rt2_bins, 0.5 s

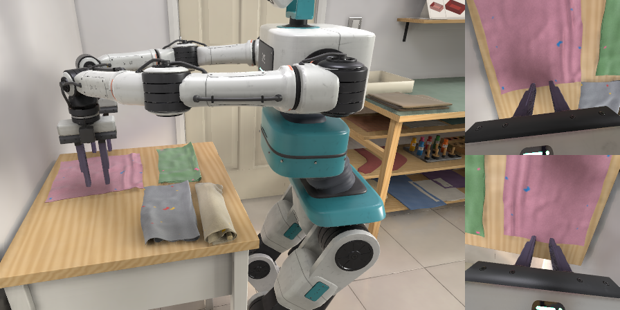R 630 -194 839, 0 1 -100, 98 21 0, 35. L 583 26 839, -1 0 -100, -98 -22 1, 35. Base. Camera 292 841 1270, -7 -91 -41, -100 8 0

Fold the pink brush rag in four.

0 130 128 110 128 128 128 184 131 129 110 128 129 126 185 128 128 128
